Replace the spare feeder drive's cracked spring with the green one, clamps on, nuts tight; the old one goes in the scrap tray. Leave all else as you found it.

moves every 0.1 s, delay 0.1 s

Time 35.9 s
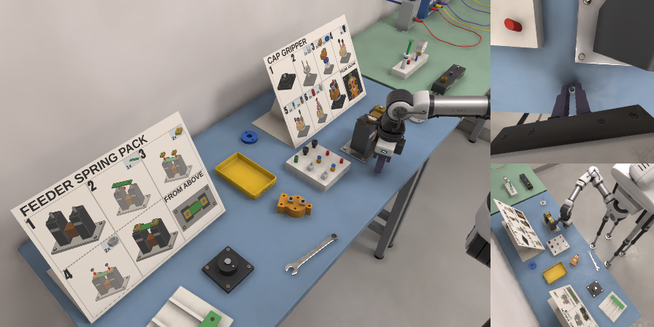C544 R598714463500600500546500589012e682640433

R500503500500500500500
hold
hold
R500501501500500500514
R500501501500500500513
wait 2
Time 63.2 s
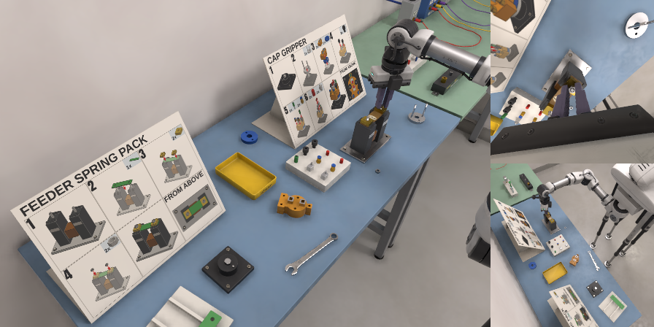C544 R603682502500600500591500542012e669639442

R500500500500443500500
R501500500500443500500
R501500500500443500500
R501499500500443500500
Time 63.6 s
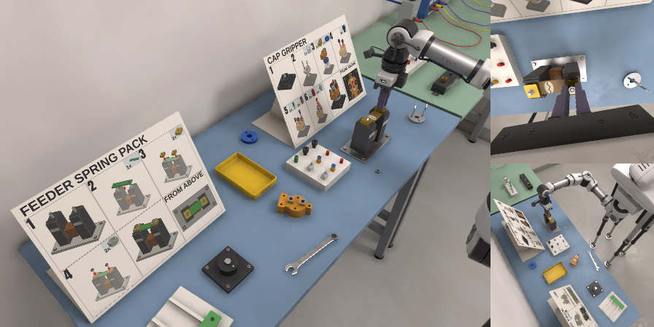C544 R603682502500600500534500594012e669643443

R501499500500443500500e500504501
R501500500501444500500e501497499
R501499500501444500500
R501499501500443500500
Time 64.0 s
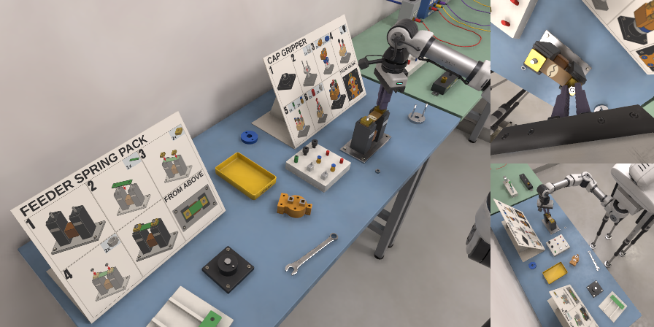C544 R603682502500600500457500590012e669644443

R501499501500443500500
R501499501500443500500e500495498
R501499501501443500500
R501499501501444500500
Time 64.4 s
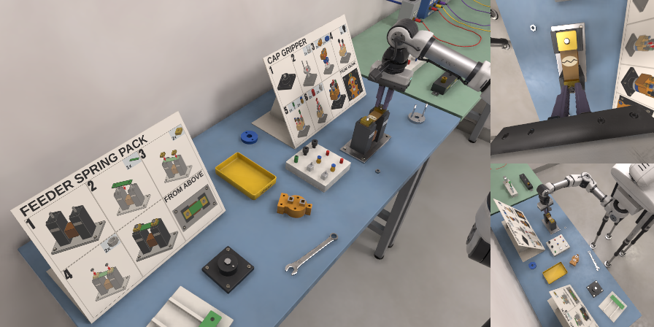C544 R603682502500600499409500542012e669644443

R501499501501444500500
R500499501501451500500e500498499
R500500501501463500500e500490497
R500497501500478500500
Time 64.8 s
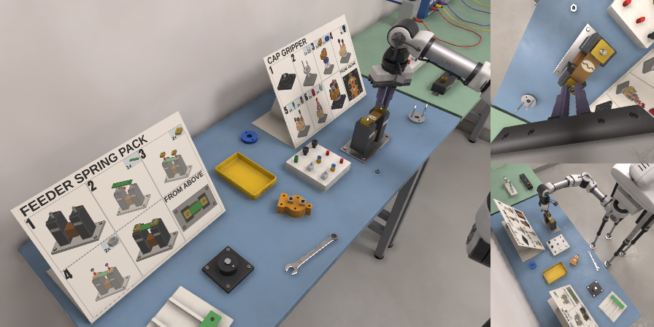C544 R604682502500600500404500473012e669644443

R500491501500490500500
R500490501
R500493500
hold
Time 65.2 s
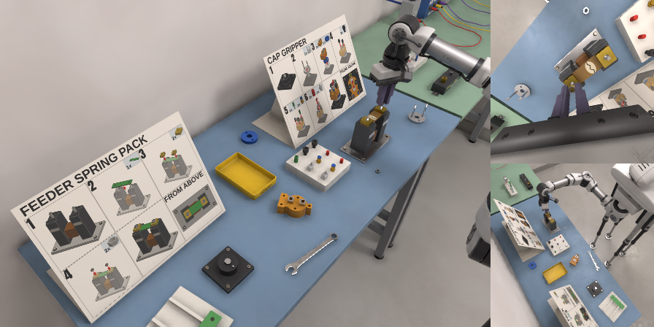C544 R604679502500600500405500468012e668642443

hold
hold
R503493502500501500500
R508488504500502500500
R518492509500506500500
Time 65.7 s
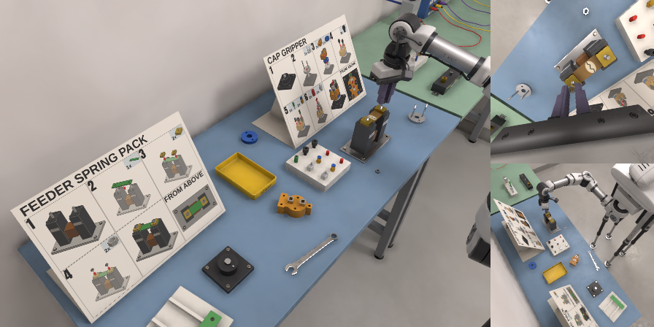C544 R605676503500600500405500469012e668641443

R528504513500510500500
R535517517500515500500
R537528518500517500500
R532538516500519500500
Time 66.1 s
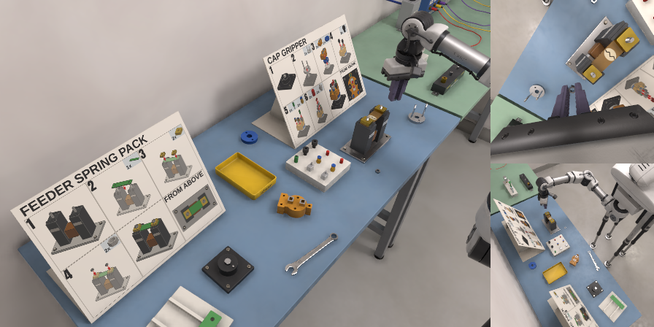C544 R618682508500600500401500487012e673644441

R526545513500519500500
R517550509500519500500
R511551505500518500500
R506546502500514500500
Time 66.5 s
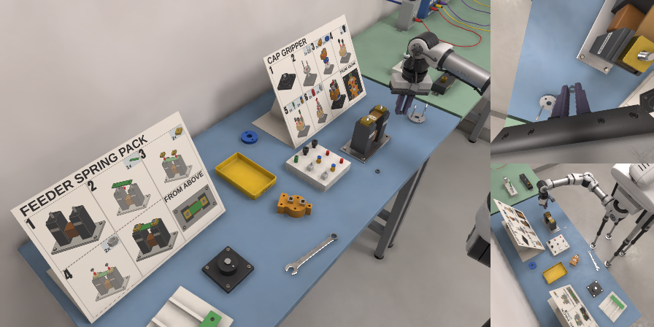C544 R626704512500600499401500516012e678653440

R503538501501509500500
R501527501
R500517500
R500508500500500500500
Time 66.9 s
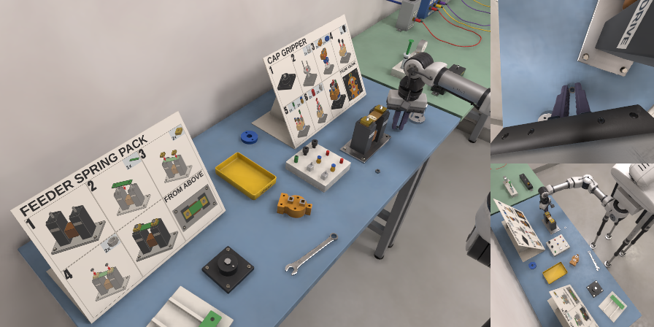C544 R626714513500600500402500521012e680659440

hold
hold
R500501500500500500530
hold
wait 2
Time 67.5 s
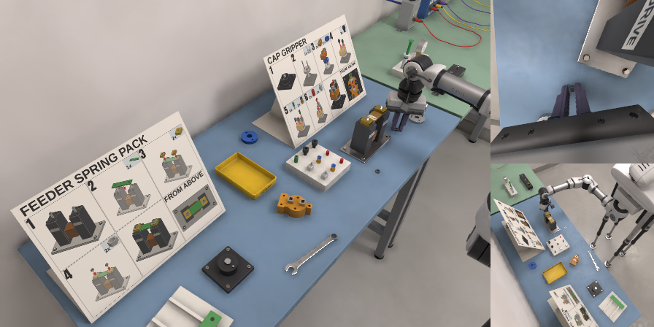C544 R626714513500600500402500522022e680659440

hold
hold
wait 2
R500491500
R500480500
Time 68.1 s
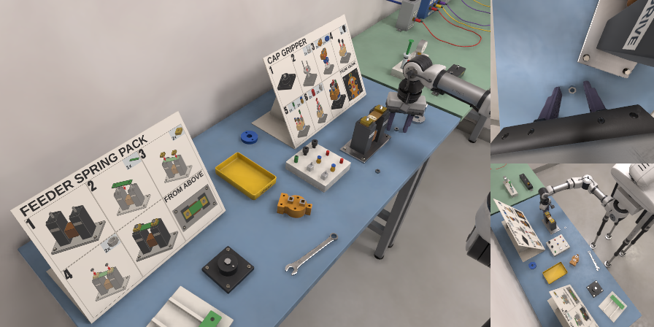C544 R626713513500600500402500522042e680659440

R499465500500503500500
R498455499500506500500
R495447496500510500500
R491444493499513500500
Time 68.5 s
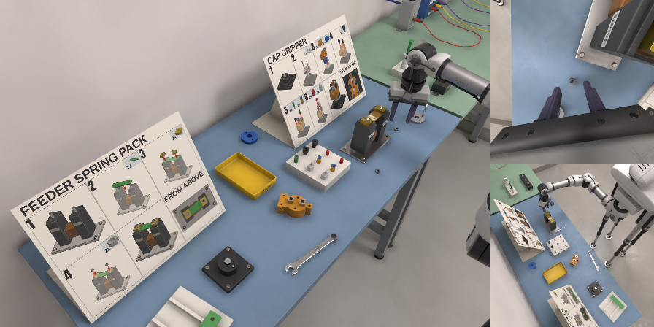C544 R626696512500600500404500529042e678650439

R484444489499514500500
R477448484500514500500e487468497
R468459477500514500500e487471497
R461471471500515500500
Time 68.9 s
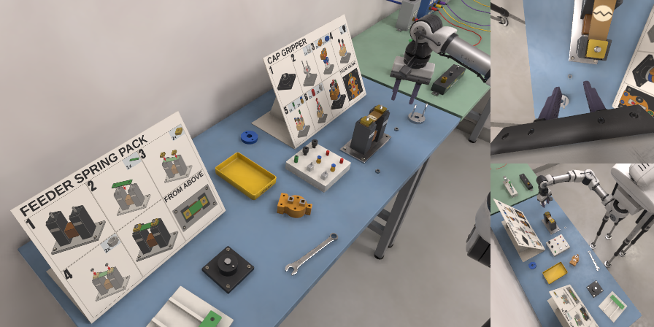C544 R619677507500600500411500545042e673638438

R454486468499515500500
R453498467499514500500
R453508467499513500500
R458515470500511500500
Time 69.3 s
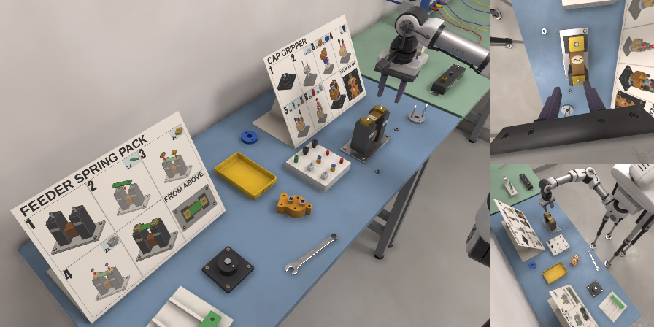C544 R600672495500600500422500562042e668633439

R471520479500507500500
R486523489
R496523497500501501500
R499520499
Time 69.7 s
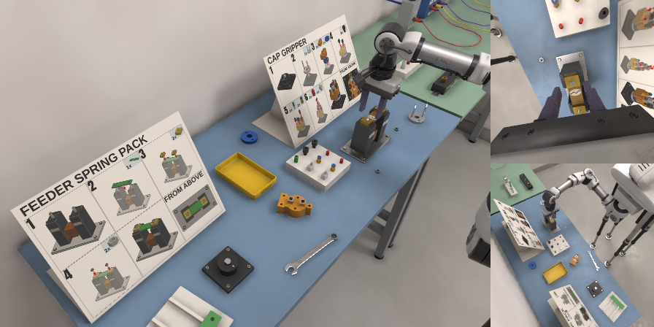C544 R590680487501600500427500569042e666635441

R500512500
R500504500
hold
hold
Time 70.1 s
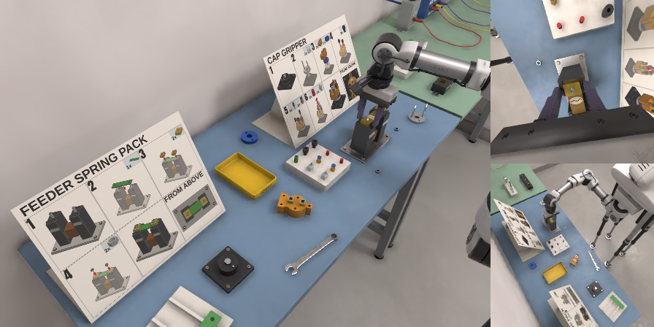C544 R590685487500600500427500569042e667637441

R500500500500500500460
R500500500500500500460
R500500500500500500460
hold
R500500500500500500462
hold
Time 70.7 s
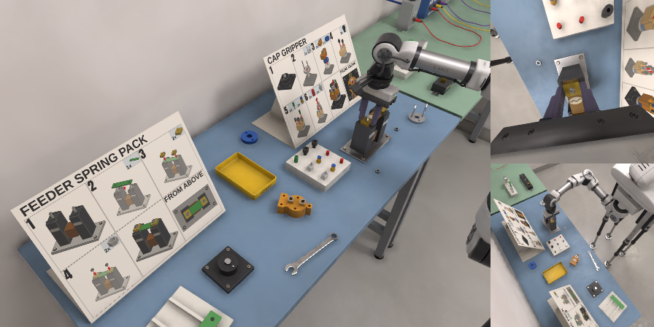C544 R590685487500600500427500569029e667637441

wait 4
R500493500
R500486500
R501478499
R505477497
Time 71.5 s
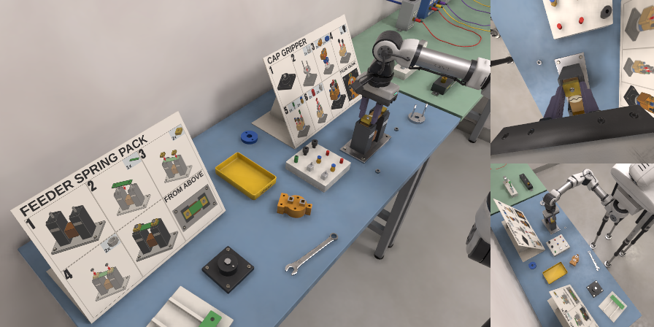C544 R590680487500600500427500569029e667635441

R516483489
R527492480e527500484
R535506474e537509481
R536519474e539514479
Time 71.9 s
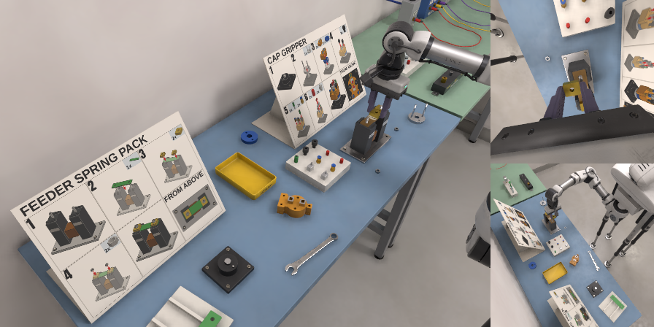C544 R597676482500600501427499569029e676634435

R530535478
R522546483
R514553489
R509554493499500500500
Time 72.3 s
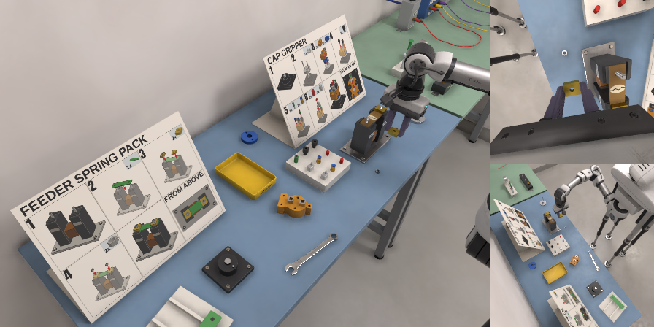C544 R609693473500600500428500569029e687643429

R505550496
R502542498
R501529499
R500518500
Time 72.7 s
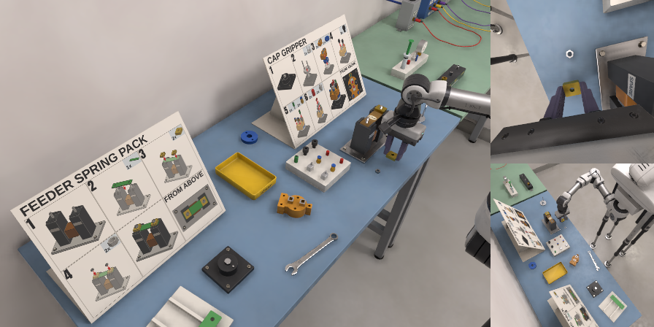C544 R610710472500600500427500569029e690651430

R500508500
hold
hold
hold
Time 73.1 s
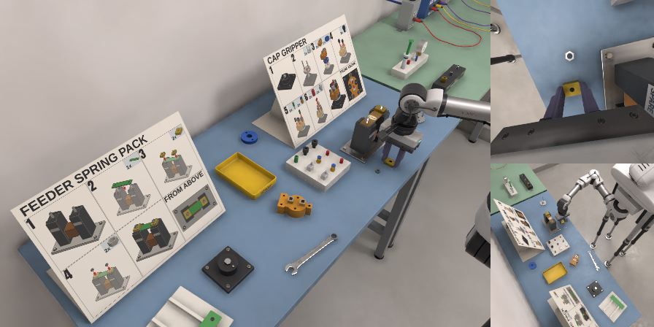C544 R610713472500600500427500569029e690652430

R500500500500500500514
R500500500500500500513
hold
hold
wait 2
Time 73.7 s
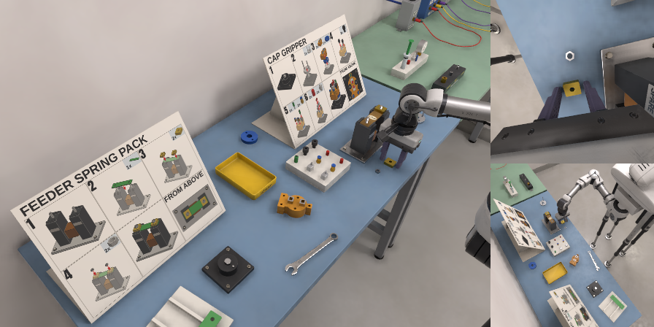C544 R610713472500600500427500569042e690652430

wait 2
R500492500
R500482501
R500468502
R500457503
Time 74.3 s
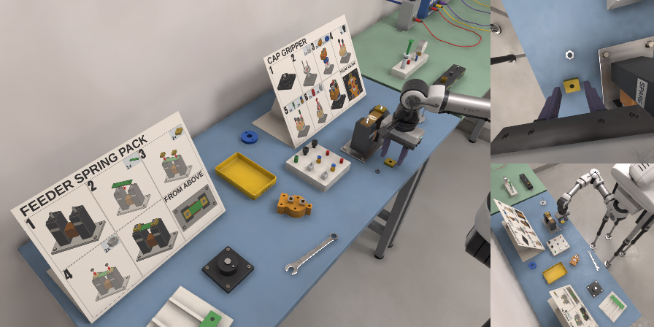C544 R610704473500600500428500569042e690649430

R499449506
R497446511
R495448520
R492453529
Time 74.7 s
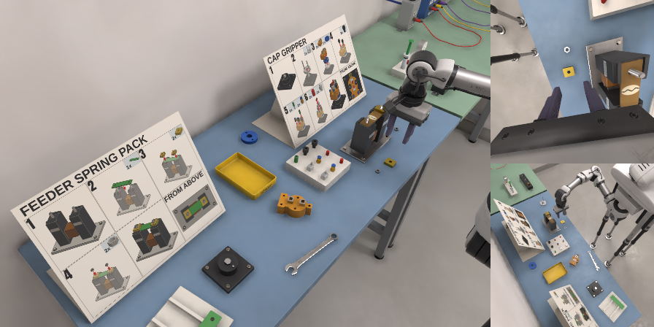C544 R609685477500600500427500569042e685640430

R490465541
R488478548
R489493549
R490504543
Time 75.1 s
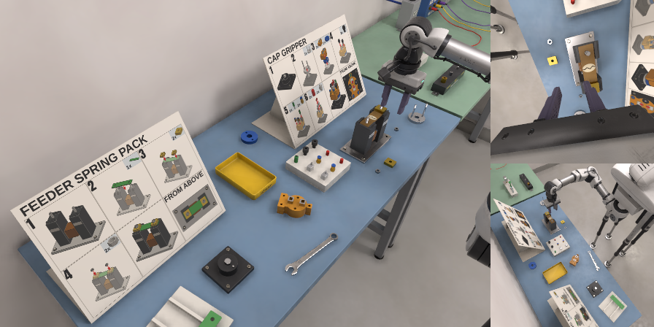C544 R605674494500600499427500569042e673636438

R493515529
R496522514
R499523504
R501519501
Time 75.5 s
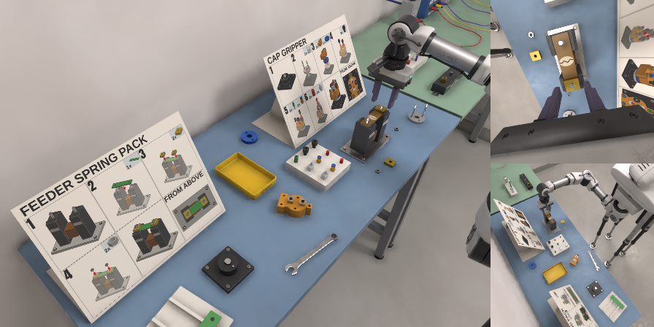C544 R603682502500600499427500569042e668640442

R500512500
hold
R500501500
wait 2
R500500500500500500460
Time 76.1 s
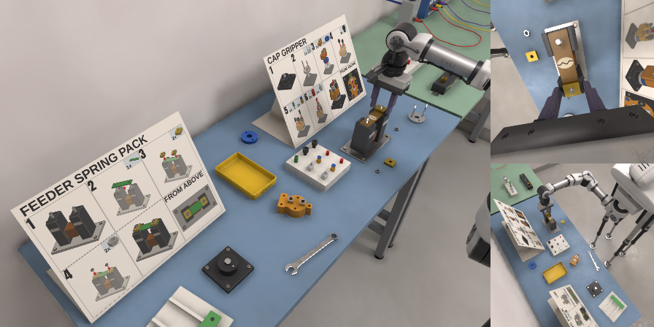C544 R603685502500600500427500569042e669642442

R500500500500500500460
R500500500500500500460
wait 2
R500500500500500500470
hold
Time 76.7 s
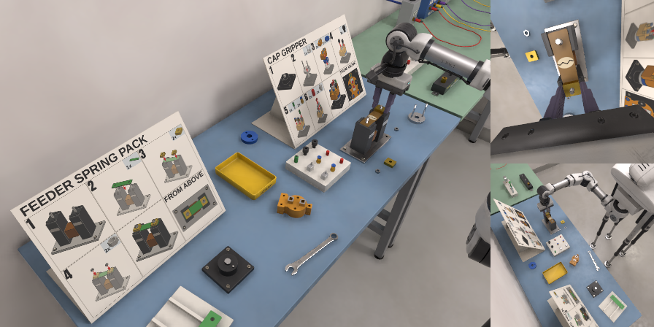C544 R603685502500600500427500569029e669642442

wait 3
R500492500
R501484500
R502477498
R506477494
R516484484
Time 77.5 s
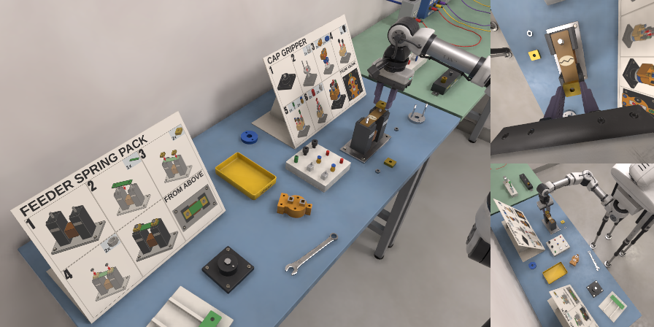C544 R604678501500600500427500569029e669638441

R526493475
R532508469e538500474
R531521469
R526537474
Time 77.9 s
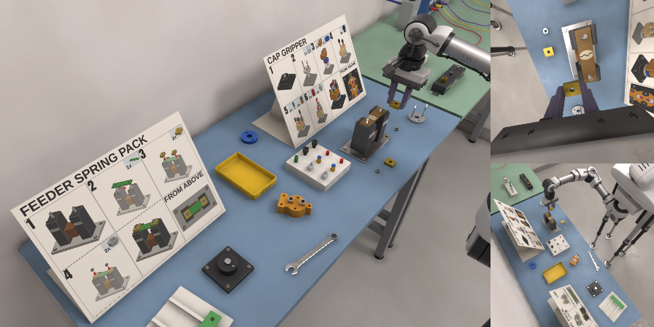C544 R616679490500600500427500569029e682638432

R519547482
R511554488
R507554492
R504549496
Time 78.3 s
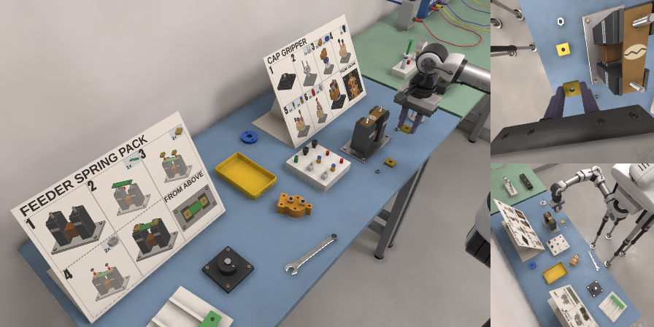C544 R621699484500600500427500569029e691648428

R502541498
R500529499
R500518500
R500508500
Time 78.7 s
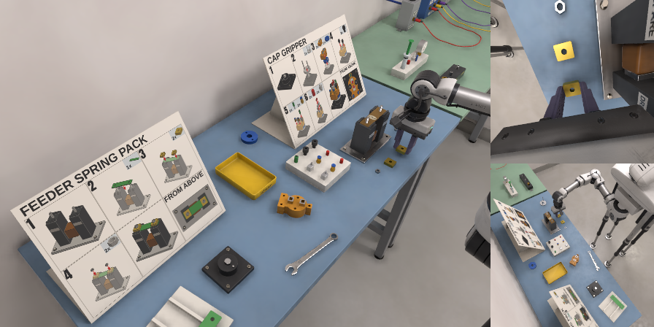C544 R622712483500600500427500569029e693654428

hold
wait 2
R500500500500500500516
hold
hold
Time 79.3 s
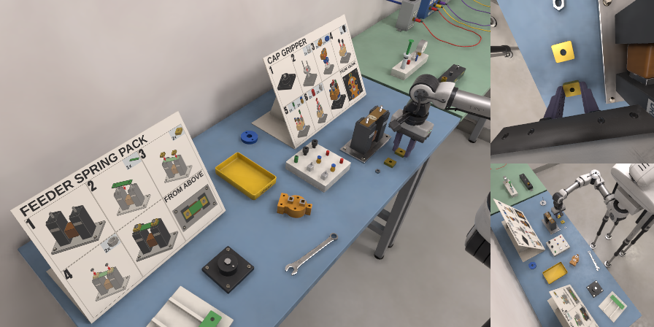C544 R622713483500600500427500569029e693654428

hold
hold
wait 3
R500493500
R500483500
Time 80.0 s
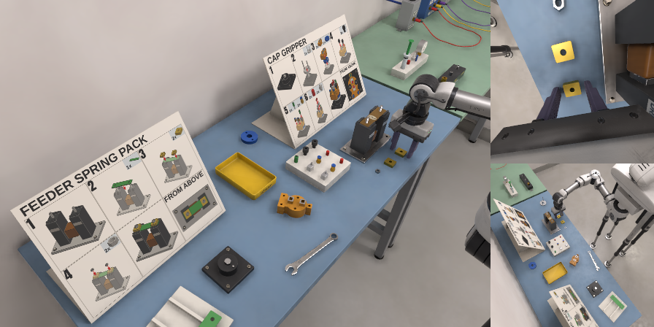C544 R622713483500600500427500569045e693654428

R500470501
R498461501
R495452503
R490448504
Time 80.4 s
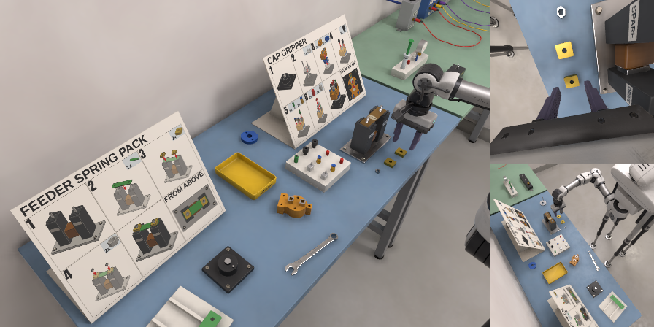C544 R621697484500600500427500569045e691647428

R483449507
R474455511
R464466516
R457479518
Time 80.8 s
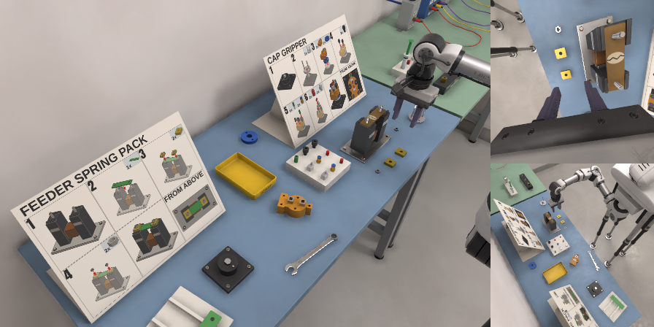C544 R611679488500600500427500569045e680638433

R459494518
R465505515
R479515509
R490520504
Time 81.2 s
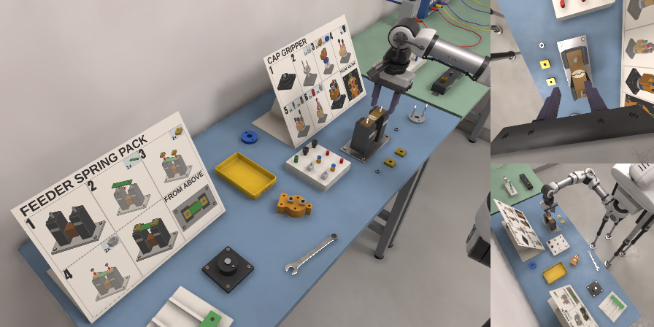C544 R598678494500600499427501569045e668638441

R498521501
R500517500
R501511500
hold
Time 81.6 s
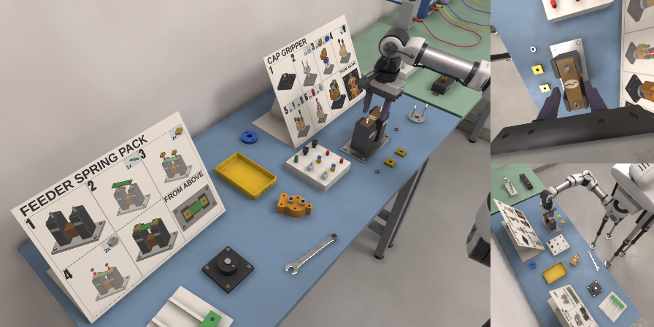C544 R597686495500600500428500569045e669641442

hold
hold
R499500500500500500460
R499500500500500500460
R500500500500500500460
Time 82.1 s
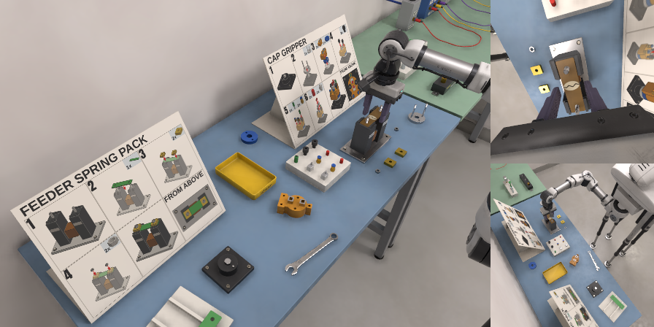C544 R596687494500600500428500569045e669641442

hold
R500500500500500500460
R500500500500500500471
hold
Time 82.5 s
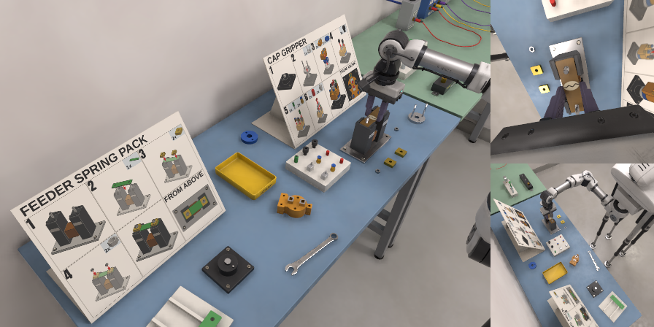C544 R597687494500600500428500569029e669641442

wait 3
R500493500
R499485501
R497478500
R493478498500501500500
